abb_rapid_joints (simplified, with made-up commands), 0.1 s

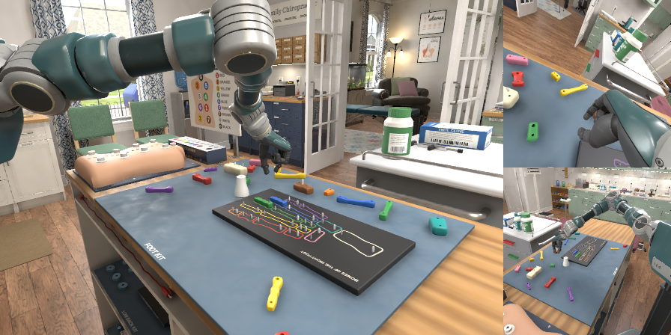R joints 35 102 -61 106 52 -47 92, 410 -566 76, 12 9 -99, 50 -86 -2, 8, tips 15 30 125, 15 63 125, 6 43 72, -10 42 63, -21 39 58. Torso joints 723. Base. Camera -479 -523 362, 95 2 -30, 1 -100 -4
MoveAbsJ [35.5,102.5,-61.4,105.5,52.4,-47.4,92.1], v10, fine, tool0;
g_MoveTo 7.6;
Set_thumb [15.0,30.5,124.7];
Set_index [15.3,63.1,125.3];
Set_middle [6.2,43.0,71.8];
Set_ring [-9.9,41.6,63.1];
Set_little [-21.4,38.9,57.7];
Set_torso [723.0];
Set_base [0.0,0.0,0.0];

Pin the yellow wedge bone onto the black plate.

MoveAbsJ [38.2,88.7,-52.6,94.5,50.5,-62.2,85.3], v600, fine, tool0;
Set_thumb [14.9,29.7,124.7];
Set_index [15.0,63.5,125.2];
Set_middle [6.1,43.0,73.7];
Set_ring [-9.9,41.6,64.4];
Set_little [-21.1,38.9,58.9];
Set_base [-0.1,0.0,0.0];
